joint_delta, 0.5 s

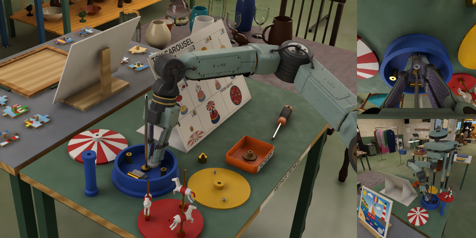R joints 27 104 -89 90 -67 78 143, 731 249 52, -5 27 -96, -99 -17 1, 15. Torso joints 619. Base. Camera -20 1034 835, 55 -65 -52, -74 -67 4

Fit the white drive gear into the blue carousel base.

R500501501500501500500516 B500500500
